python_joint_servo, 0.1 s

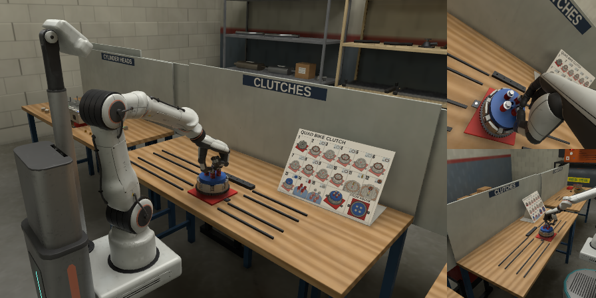R joints -20 -17 131 -42 40 38, 508 116 119, 3 -1 -100, 99 -12 3, 0, tips 25 52 153, 27 80 155, 9 62 102, -14 57 91, -30 56 82. Torso joints 389. Base. Camera -380 -932 755, 62 69 -36, 75 -66 2
arm.servo_j([-0.358, -0.289, 2.284, -0.729, 0.701, 0.668])
arm.gripper.move(0.000)
arm.move_thumb(0.025, 0.052, 0.153)
arm.move_index(0.027, 0.080, 0.155)
arm.move_middle(0.009, 0.062, 0.102)
arm.move_ring(-0.014, 0.057, 0.091)
arm.move_little(-0.030, 0.056, 0.082)
torso.move(0.389)
base.move(0.000, 0.000, 0.000)

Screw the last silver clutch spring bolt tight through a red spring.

arm.servo_j([-0.364, -0.284, 2.279, -0.743, 0.718, 0.697])
arm.move_thumb(0.026, 0.065, 0.147)
arm.move_index(0.029, 0.066, 0.148)
arm.move_middle(0.009, 0.062, 0.097)
arm.move_ring(-0.014, 0.057, 0.087)
arm.move_little(-0.029, 0.057, 0.079)
